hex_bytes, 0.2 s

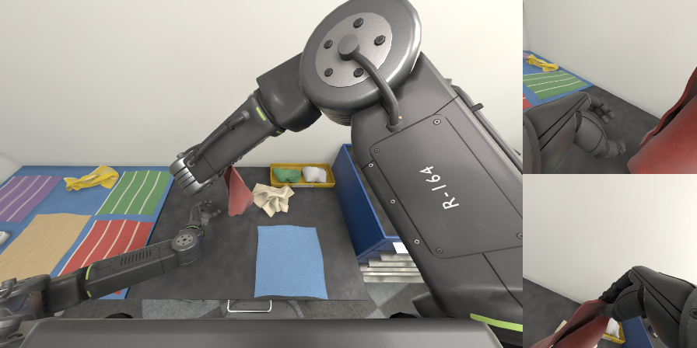R -95 384 368, 11 93 36, 27 -37 89, 0, tips 13 30 105, 22 40 105, 6 40 105, -9 36 47, -18 35 43. L -180 586 323, 53 57 63, 77 0 -64, 37, tips 12 -14 104, 20 -64 105, 5 -64 105, -8 -34 56, -18 -33 50. Base. Head 0 50. Camera 1527, 0 77 64, 100 0 0

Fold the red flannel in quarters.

800800800800800800FFF80080080080080080080080080080080080080080080083080D8738008008008AE800800800800800800800800800800800800800800800800800800800800
